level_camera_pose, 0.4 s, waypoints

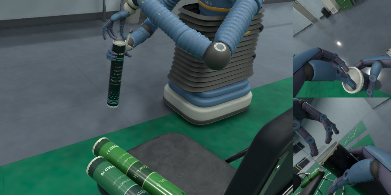R -87 582 1437, 38 -1 -92, -92 -4 -38, 62, tips 10 5 144, 23 84 141, 6 81 142, -10 86 137. L -108 492 1454, 3 100 3, 100 -3 -9, 29, tips 19 -19 145, 23 -63 142, 6 -63 142, -10 -112 138. Camera 1080, 3 50 86, 100 -7 0
R478645609538499408408496462062t500500500i500500500m500500500r500500500 L473623614503600503600497491029t500500500i500500500m500500500r500500500

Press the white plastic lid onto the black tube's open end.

R478645609538499408408496462047t502521502i500483498m500495499r501496500 L473624613509599506599491505028
